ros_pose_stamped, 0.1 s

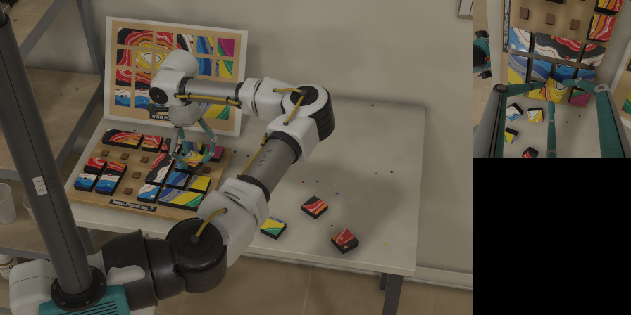R 583 -288 82, -1 0 -100, 64 -77 0, 47, tips 0 -27 198, 28 15 199, -28 14 199. Base. Camera -718 -135 1356, 70 -15 -70, -26 -96 -6
pose: {position: {x: 0.5826, y: -0.2878, z: 0.0824}, orientation: {x: -0.940, y: -0.341, z: 0.003, w: 0.000}}
gripper: {position: 0.0472}
thumb: {thumb_x: 0.0000, thumb_y: -0.0266, thumb_z: 0.1983}
index: {index_x: 0.0280, index_y: 0.0149, index_z: 0.1993}
middle: {middle_x: -0.0282, middle_y: 0.0145, middle_z: 0.1992}
base: {forward: 0.0000, left: 0.0000, turn_left: 0.000}

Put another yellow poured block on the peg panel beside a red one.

pose: {position: {x: 0.6316, y: -0.2295, z: 0.0830}, orientation: {x: -0.899, y: -0.437, z: -0.001, w: -0.001}}
gripper: {position: 0.0326}
thumb: {thumb_x: 0.0000, thumb_y: -0.0246, thumb_z: 0.1973}
index: {index_x: 0.0190, index_y: 0.0109, index_z: 0.1973}
middle: {middle_x: -0.0182, middle_y: 0.0105, middle_z: 0.1972}
base: {forward: 0.0000, left: 0.0001, turn_left: 0.000}
